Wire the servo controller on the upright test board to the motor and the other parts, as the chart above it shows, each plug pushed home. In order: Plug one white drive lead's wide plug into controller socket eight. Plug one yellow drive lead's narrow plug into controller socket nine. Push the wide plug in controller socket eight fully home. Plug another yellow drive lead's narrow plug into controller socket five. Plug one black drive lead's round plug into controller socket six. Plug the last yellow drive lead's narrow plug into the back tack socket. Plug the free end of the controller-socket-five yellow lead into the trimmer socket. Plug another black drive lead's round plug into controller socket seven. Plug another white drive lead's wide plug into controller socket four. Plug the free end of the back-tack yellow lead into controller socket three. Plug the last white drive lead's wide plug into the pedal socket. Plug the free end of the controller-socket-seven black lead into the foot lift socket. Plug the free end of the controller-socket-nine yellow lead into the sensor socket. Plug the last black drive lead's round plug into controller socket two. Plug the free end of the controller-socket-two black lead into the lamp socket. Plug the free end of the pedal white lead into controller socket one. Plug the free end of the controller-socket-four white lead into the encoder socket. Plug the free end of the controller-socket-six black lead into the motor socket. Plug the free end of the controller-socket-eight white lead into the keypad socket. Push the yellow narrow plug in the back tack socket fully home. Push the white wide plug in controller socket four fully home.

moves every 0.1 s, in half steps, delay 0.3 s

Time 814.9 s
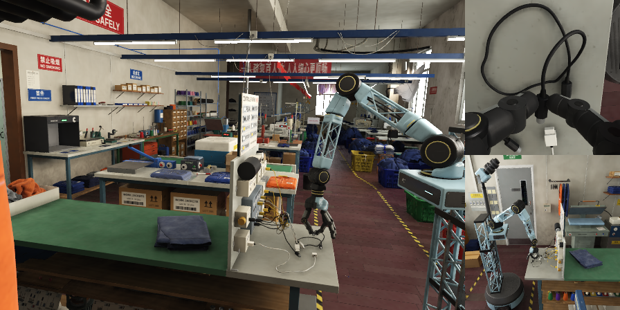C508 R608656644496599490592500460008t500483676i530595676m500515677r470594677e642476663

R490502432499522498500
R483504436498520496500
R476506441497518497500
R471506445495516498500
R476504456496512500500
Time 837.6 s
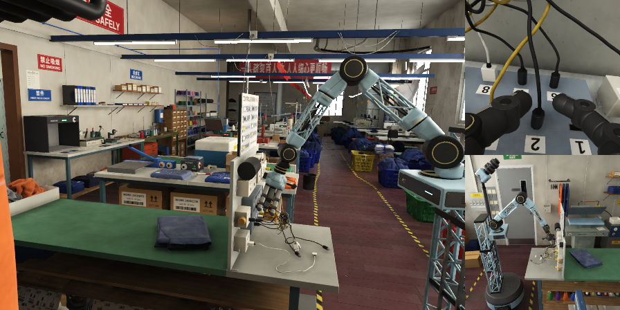C508 R548620638469595504486499401023t500476676i530624657m500522678r470622659e635459629

R591476508496494476500t500488500m500511500
R595478513496492471500t500488500m500511500
R597480512497490469500t500488500m500511500
R598480514497490469500t500488500m500511500
R600480513498490466500t500488500m500512500e527482506
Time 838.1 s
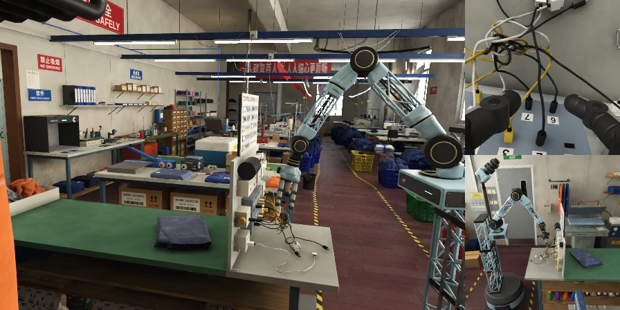C508 R568614639482598502490500401050t500462676i530624657m500536678r470622659e645451632

R598480514499490468500t500488500m500512500e522484499
R593482512499492468500t500488500m500512500
R584484513499492472500t500487499m500511499
R566488511499494478500t500488499m500510499
R542492506500496485500m500507500
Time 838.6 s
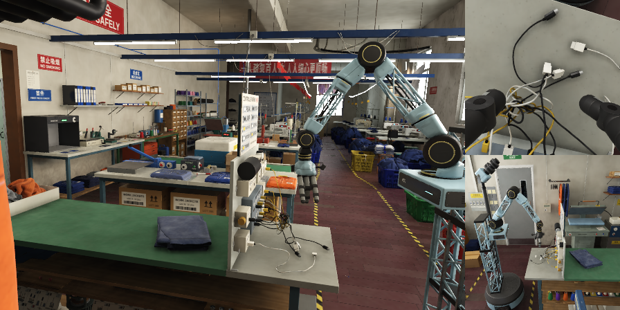C508 R597608643511599500500500400088t500444677i530624657m500555679r470622659e656445635

R519496503
R505500502500500496500t500498500
hold
hold
R501504497502512499500t500504500m500499500r500503498
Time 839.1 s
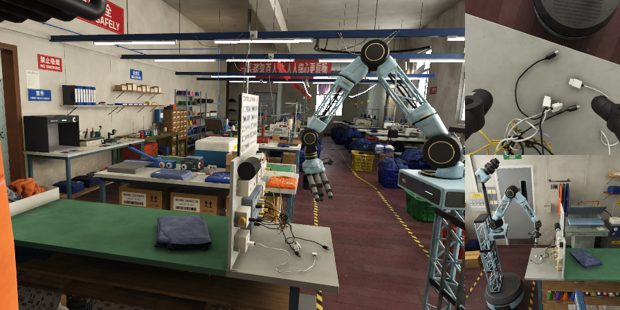C508 R607606645522598501503500400110t500433676i530624657m500566678r470622659e658443635

R504510498500526500500t500508500m500495500
R504518500501546502500t500510500m500492500
R507526501502562504500t500510500m500490500
R510532498504574505500m500489500
R510534498504578505500t500505500m500489500
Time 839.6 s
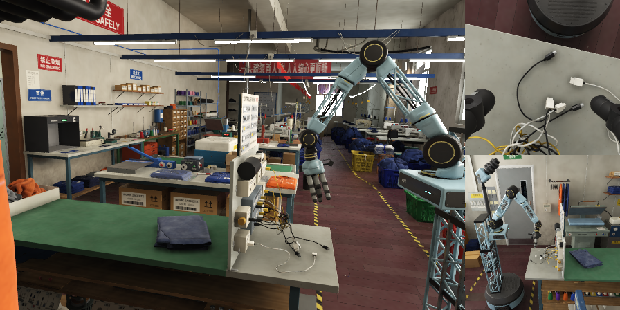C508 R607608644521598497484501401100t500439676i530624657m500562678r470624657e656444635

R511532500503580503500t500505500m500488500
R511532500503580503500t500506500m500488500
R511534500505580502500t500508500m500488500
R510534498505580502500t500510500m500489500
R510532498505580502500t500511500m500489500
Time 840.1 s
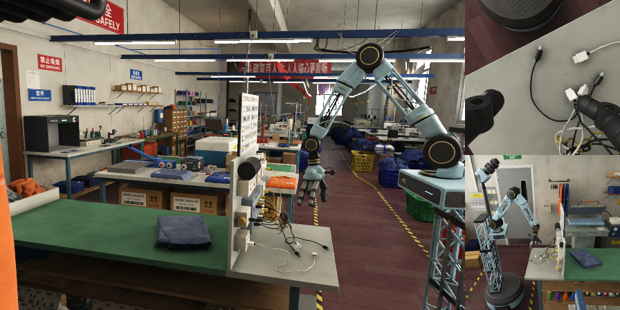C508 R610617644513598488422503438074t500447676i530624657m500544678r470625657e653447636

R512532497506578499500t500512500m500488500
R510534498506578499500t500512500m500488500
R509534496505580498500t500512500m500495500
R510534498505580498500t500512500m500495500
R510534498504578498500t500501500
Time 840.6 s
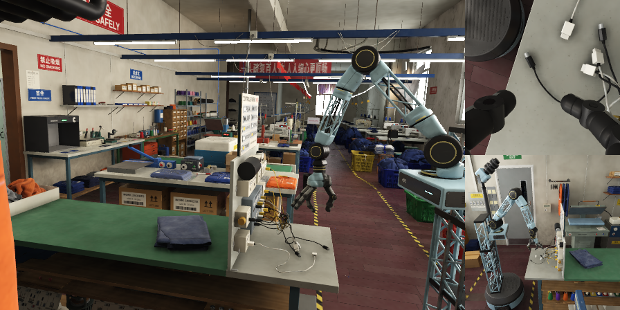C508 R612625643504599488400504501045t500460676i530624657m500529678r470625657e649449634

R512534497503578497500t500505498i500498502m500488496r500497503
R512534497502580495500t500502500i500501500m500498500r500501500
R509532496502580495500t500504500
R509532496502578495500t500503501r500501499
R509534496500578496500t500501500m500500499
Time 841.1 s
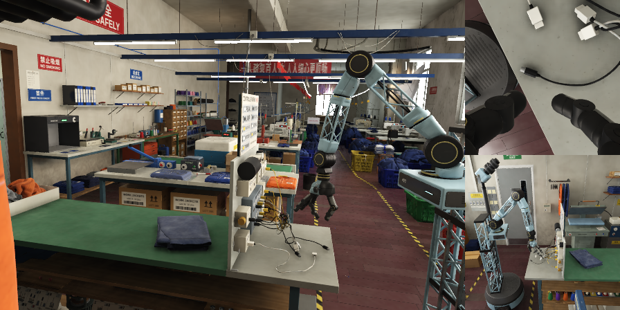C508 R615636643499600490434506575022t500472675i530624657m500517676r470624658e641455632

R509534496500580496500t500507498i500496503m500488496r500498502
R510534498499580494500t500502500i500499500m500501500r500502498
R509534496498578496500i500501499e485528520
R509534496497578497500m500507502r500502498e495528537
R510532498497576497500r500503498e504526555
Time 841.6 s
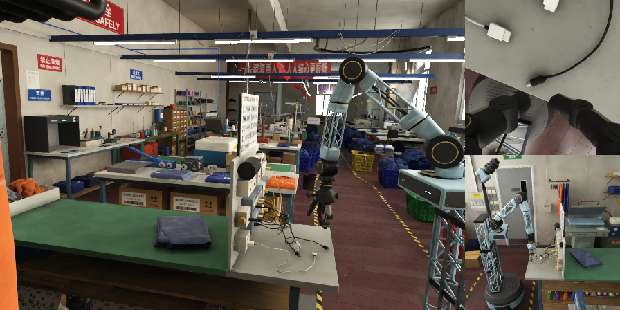C508 R618645642498600492504508600015t500477675i530622659m500515676r470623659e635462633

R509526500497562497500e515524563
R506520499497548499500r500502498
R505518498497540499500r500501499
R506520499497538499500
R504530498497534499500e547546606
